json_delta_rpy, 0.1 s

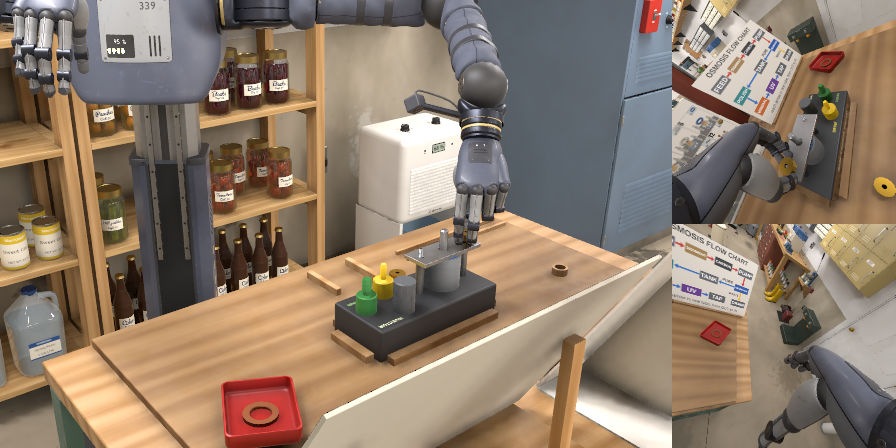R 507 -5 1224, 0 0 -100, 100 0 0, 96, tips 15 -12 123, 21 106 124, 4 106 125, -13 107 122, -28 104 102. L 465 531 977, 0 -1 -100, -99 16 0, 21, tips 16 -28 124, 24 -63 125, 6 -64 126, -10 -43 56, -22 -42 51. Base. Camera 1510 294 1445, -92 4 -40, 4 100 0

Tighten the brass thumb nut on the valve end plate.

{"left": {"position": {"x": 0.4, "y": -0.1, "z": 0.1}, "rotation": {"roll": 0.1, "pitch": 0.1, "yaw": 6.5}, "grip": 0.27, "thumb": {"thumb_x": 0.1, "thumb_y": 1.3, "thumb_z": 0.1}, "index": {"index_x": 0.0, "index_y": -1.4, "index_z": 0.1}, "middle": {"middle_x": 0.0, "middle_y": -1.2, "middle_z": 0.1}}}
